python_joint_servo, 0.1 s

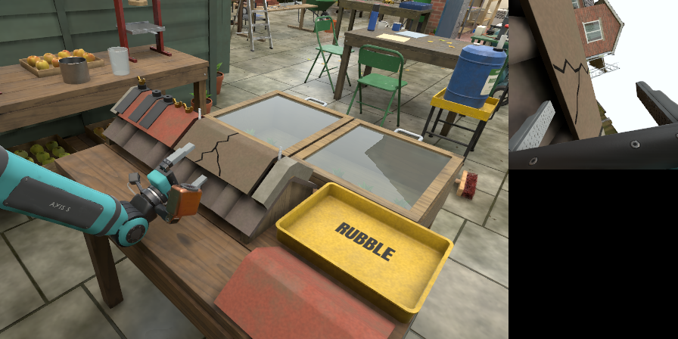R joints -2 0 140 5 -69 86, 706 2 149, 95 -5 31, -31 2 95, 110. Base. Camera 217 -544 618, 68 49 -55, 62 -78 6
arm.servo_j([-0.031, 0.002, 2.446, 0.089, -1.197, 1.505])
arm.gripper.move(0.110)
base.move(0.000, 0.000, 0.000)

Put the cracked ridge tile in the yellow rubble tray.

arm.servo_j([-0.032, 0.009, 2.442, 0.090, -1.203, 1.508])
